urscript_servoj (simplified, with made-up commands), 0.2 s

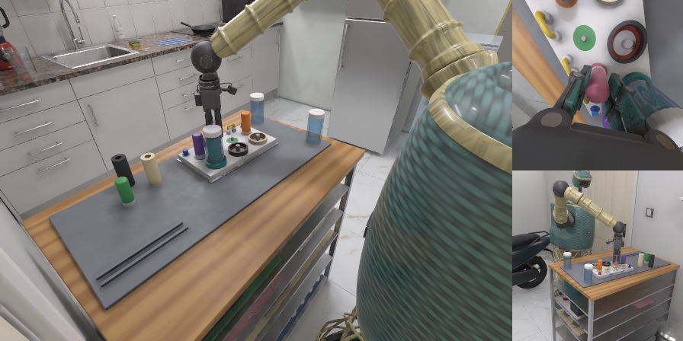R joints 134 28 33 101 -53 -57 -1, 758 -188 109, 1 0 -100, -69 73 -1, 31. Torso joints 590. Base. Camera 168 403 546, 47 -65 -60, -82 -57 -2
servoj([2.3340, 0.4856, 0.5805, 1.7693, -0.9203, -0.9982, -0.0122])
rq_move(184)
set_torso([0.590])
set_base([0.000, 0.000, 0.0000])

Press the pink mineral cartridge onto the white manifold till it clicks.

servoj([2.3242, 0.4825, 0.5755, 1.7687, -0.9238, -0.9881, -0.0116])
rq_move(202)
set_base([0.000, 0.000, -0.0003])
